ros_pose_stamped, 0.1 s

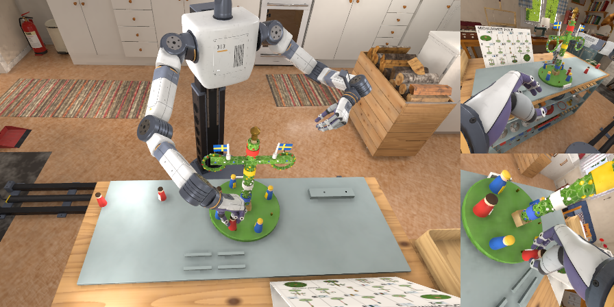R 676 -257 99, 31 2 -95, -7 100 -1, 17, tips 15 28 124, 24 61 126, 6 60 125, -10 43 57, -22 42 52. L 493 229 215, -30 -65 -70, -84 53 -13, 36, tips 15 -21 125, 24 -73 125, 6 -72 125, -10 -40 66, -22 -39 59. Base. Camera 1055 -495 891, -60 34 -72, 45 89 4
right_pose: {position: {x: 0.6764, y: -0.2569, z: 0.0991}, orientation: {x: -0.036, y: 0.987, z: 0.003, w: 0.158}}
right_gripper: {position: 0.0175}
right_thumb: {thumb_x: 0.0152, thumb_y: 0.0279, thumb_z: 0.1240}
right_index: {index_x: 0.0238, index_y: 0.0605, index_z: 0.1258}
right_middle: {middle_x: 0.0058, middle_y: 0.0602, middle_z: 0.1251}
right_ring: {ring_x: -0.0102, ring_y: 0.0425, ring_z: 0.0571}
right_little: {little_x: -0.0219, little_y: 0.0418, little_z: 0.0517}
left_pose: {position: {x: 0.4930, y: 0.2289, z: 0.2148}, orientation: {x: 0.425, y: -0.818, z: 0.237, w: 0.308}}
left_gripper: {position: 0.0359}
left_thumb: {thumb_x: 0.0150, thumb_y: -0.0215, thumb_z: 0.1247}
left_index: {index_x: 0.0239, index_y: -0.0726, index_z: 0.1253}
left_middle: {middle_x: 0.0064, middle_y: -0.0722, middle_z: 0.1251}
left_ring: {ring_x: -0.0099, ring_y: -0.0401, ring_z: 0.0659}
left_little: {little_x: -0.0216, little_y: -0.0390, little_z: 0.0591}
base: {forward: 0.0000, left: 0.0000, turn_left: 0.000}

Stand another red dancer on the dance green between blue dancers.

right_pose: {position: {x: 0.6806, y: -0.2444, z: 0.0891}, orientation: {x: -0.042, y: 0.986, z: 0.006, w: 0.159}}
right_gripper: {position: 0.0028}
right_thumb: {thumb_x: 0.0161, thumb_y: 0.0367, thumb_z: 0.1220}
right_index: {index_x: 0.0229, index_y: 0.0562, index_z: 0.1239}
right_middle: {middle_x: 0.0057, middle_y: 0.0566, middle_z: 0.1235}
right_ring: {ring_x: -0.0105, ring_y: 0.0419, ring_z: 0.0577}
right_little: {little_x: -0.0215, little_y: 0.0418, little_z: 0.0516}
left_pose: {position: {x: 0.4929, y: 0.2290, z: 0.2149}, orientation: {x: 0.425, y: -0.817, z: 0.238, w: 0.308}}
left_gripper: {position: 0.0358}
left_thumb: {thumb_x: 0.0151, thumb_y: -0.0220, thumb_z: 0.1248}
left_middle: {middle_x: 0.0064, middle_y: -0.0717, middle_z: 0.1254}
left_ring: {ring_x: -0.0099, ring_y: -0.0401, ring_z: 0.0658}
left_little: {little_x: -0.0214, little_y: -0.0390, little_z: 0.0587}
base: {forward: 0.0001, left: 0.0001, turn_left: 0.000}
